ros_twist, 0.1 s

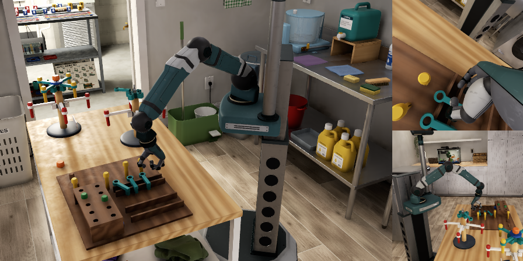R 393 428 77, 42 10 -90, -78 -47 -41, 14, tips 17 26 107, 17 68 108, 7 44 74. Base. Camera -40 1785 978, 15 -88 -46, -98 -17 0

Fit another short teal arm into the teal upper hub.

twist: {linear: {x: 0.001, y: 0.048, z: -0.066}, angular: {x: 0.10, y: 0.08, z: 0.49}}
gripper: {position: 0.014}
thumb: {thumb_x: 0.000, thumb_y: 0.000, thumb_z: 0.000}
index: {index_x: 0.000, index_y: 0.000, index_z: 0.000}
middle: {middle_x: 0.000, middle_y: 0.000, middle_z: 0.000}
cmd_vel: {linear: {x: 0.000, y: 0.000}, angular: {z: 0.00}}
